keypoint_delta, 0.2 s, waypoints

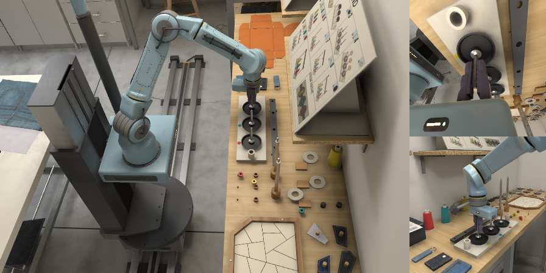R 83 1095 1083, 0 100 0, 97 0 -23, 7. Base. Camera 1169, -8 77 64, 100 10 0

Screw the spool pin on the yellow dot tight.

R499501498512500509490500495 B500500500
